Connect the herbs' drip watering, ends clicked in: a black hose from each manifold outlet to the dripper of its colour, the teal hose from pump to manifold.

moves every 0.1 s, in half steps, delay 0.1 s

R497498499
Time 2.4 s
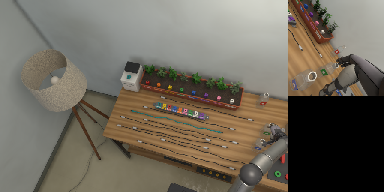C563 R630863354500600500513500599081t513490603i518589604m503590605r489590602e574792289

hold
R497500499e504496501
Re507490502
Re510482503
Re512476504
Re517472505
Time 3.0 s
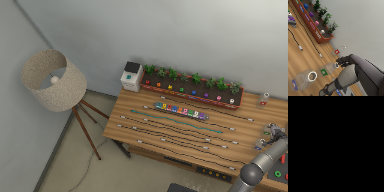C563 R630864354500600500514500599081t513490603i518589604m503590605r489590602e575791290

Re518468504
Re520466503
Re521466505
Re523466505
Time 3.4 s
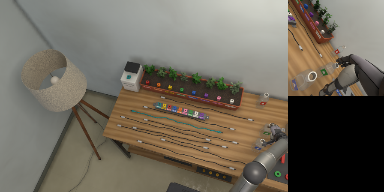C563 R630864354500600500514500599081t513490603i518589604m503590605r489590602e577786290

Re523466505
Re525468504
Re522472503
Re520476501
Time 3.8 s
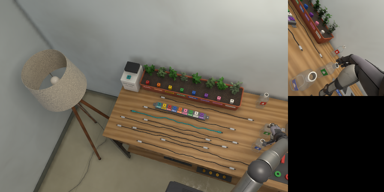C563 R629864354500600500513500599081t513490603i518589604m503590605r489590602e581780291

R497496499e515482501
Re511486502
hold
hold
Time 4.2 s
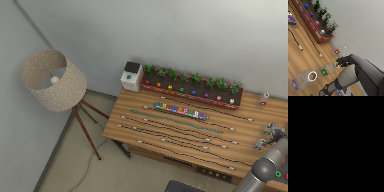C563 R629864354500600500513500599081t513490603i518589604m503590605r489590602e583776291

hold
hold
B500501500
B502507498
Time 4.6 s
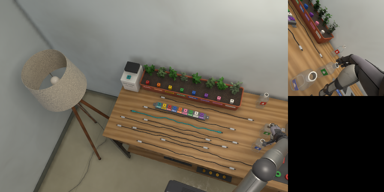C563 R629864354500600500513500599081t513490603i518589604m503590605r489590602e584776291

B505517494
B509528490
B512538487
B514546484
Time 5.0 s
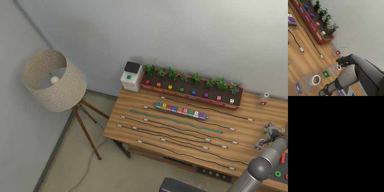C563 R624864355499600500516500599081t513490603i518589604m503590605r489590602e578776293

B516553482
B518558480
B520562478
R498498501 B520564478
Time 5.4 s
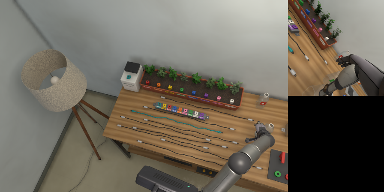C563 R608863359500600500521500598081t513490603i518589604m503590605r489590602e560776299

B520564478
B519562479
B518558479
B517553481
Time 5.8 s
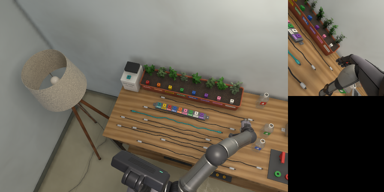C563 R590863365500600500527500596081t513490603i518589604m503590605r489590602e538776308

B515546484
B512538487
B508529490
B505518494
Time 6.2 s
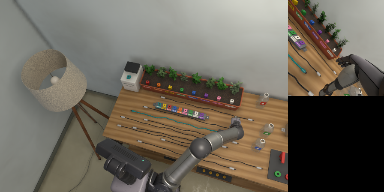C563 R578863370500600500532500595081t513490603i518589604m503590605r489590602e523776316

B502508497
hold
hold
hold
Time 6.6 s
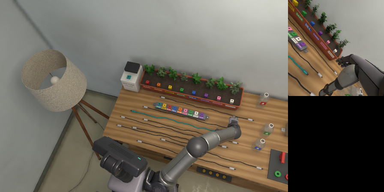C563 R576864370500600500533500594081t513490603i518589604m503590605r489590602e519776317

hold
hold
hold
hold
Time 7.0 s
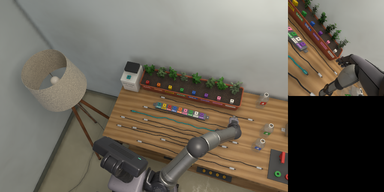C563 R576863370500600500533500594081t513490603i518589604m503590605r489590602e519776317

hold
Ri499500500m500496500r500499500
Ri498500500m500476497r500485501
Ri496500500m501455480r501459492
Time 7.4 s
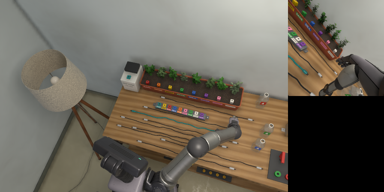C563 R576863370500600500533500594081t513490603i517589604m503587605r489589602e519776317

Ri496500500m502455466r502447467
Rm501472462r502462457
Rr502484465
hold
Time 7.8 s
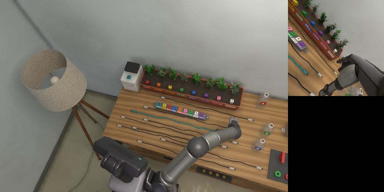C563 R576863370500600500533500594061t513490603i513588604m505538569r491534567e519776317

Rm500499496r500499494
R494500501t500503501i500497501r500500496
R476510519500498500500t500509500i500490497
R453524542499496503500t500511496i500488493
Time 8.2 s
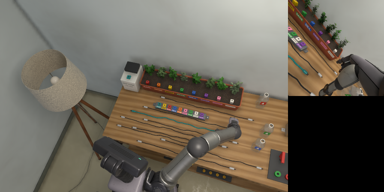C563 R576864370500600500533500594058t513491604i513586605m505536562r492533557e519776317

R431538567499492503500t500511492i500488488
R414548582499490503500t500512487i500490488
R405552590500490504500t500512490i500490493
R399554589500490504500t501512493i501490497e476532554
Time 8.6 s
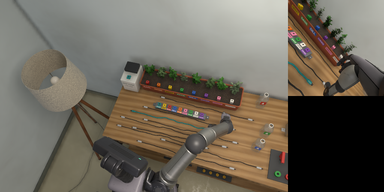C563 R565870381498600499529501596033t513507595i513569593m505536562r492534556e517778322

R395552586501492506500t501510497i501495499
R391552582502492508500t501505499i501495500
R386548578502492508500t500502500
R384546572503492510500
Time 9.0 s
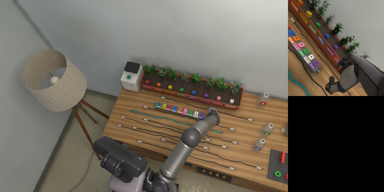C563 R548879395495600500524502597019t514517590i514561591m505536562r492534556e513783330

R380542568504494511500t500501500e476532538
R378540564504496511500
R374534562505496513500t500503499i500495499r500500499
R369530558505496513500t500502500i500499500r499500500
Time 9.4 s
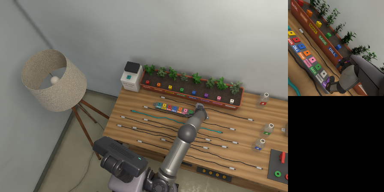C563 R528886407489599501520501598017t514518590i514559591m505536562r492534556e509788337

R369522553507498515500t500504499i500496499r500500499
R366516548506500517500t500500501i500502500r500500501
R364510545507500519500
R361506541507502519500
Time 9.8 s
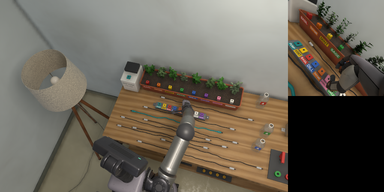C563 R506891417480598504519500598013t514521590i514557591m505536562r492534555e507794340

R362502538508504521500
R366502536507506524500
R362504534508508525500r500500499
R360510531508510528500
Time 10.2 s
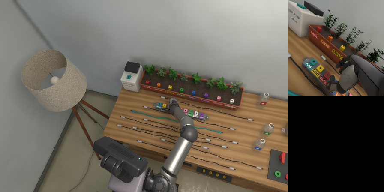C563 R483892423468594508522498598015t514520591i514559591m505536562r492534556e512803341

R360516528506512529500
R364522526506514529500
R375536521507512526500
R395552519505510520500e457596514
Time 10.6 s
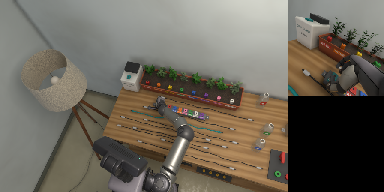C563 R460895429455588514528499596015t514520591i514559591m505536562r492534555e508816345

R425562515504506514500
R450566509
R473548505
R487528501
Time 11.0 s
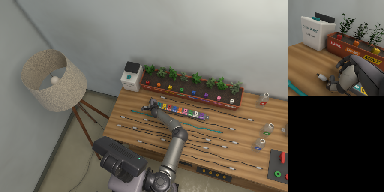C563 R448905431448584517531500595015t514520591i514559591m505536562r492534555e501830348

hold
hold
R497500499
hold
hold
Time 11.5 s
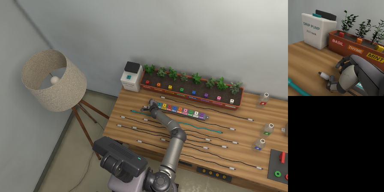C563 R447907432448584517532500595015t514520591i514559591m505536562r492534555e499833348

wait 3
R499496498
R498496497
hold
hold
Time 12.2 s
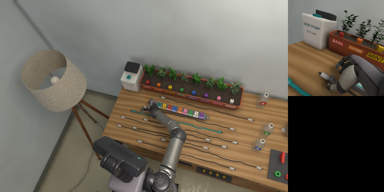C563 R447907432448584517532500595015t514520591i514559591m505536562r492534555e499833348

hold
R488514500500502500500t500504500i500497501
R477528500t500504499i500497500
R471540501499504498500t501512496i501490496m500500498r500501498
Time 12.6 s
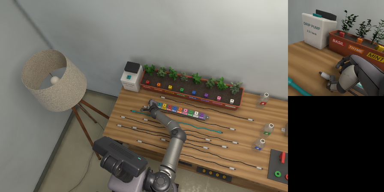C563 R446908431448584518532500595013t514521591i514557592m505536562r492534555e498834348

R475540501t500502499i500497499m500501500r500501500
R482536501t501508496i502491496m500500499r500500499
R490530499t500496502i499503502m500500502r500499501
R496520498t500496502i499504502
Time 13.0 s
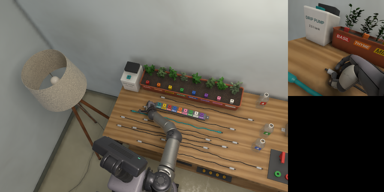C563 R442915432449584518533500594001t515529588i516550589m505536561r492534554e493839348

Rt500494503r500500501
Rt500497501
hold
hold
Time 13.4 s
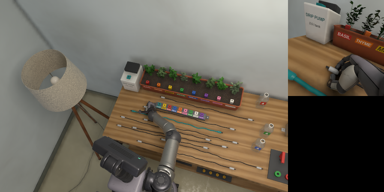C563 R442917432449584518533500594010t515524591i514555592m505536563r492534555e491841348

hold
R499500498
hold
hold
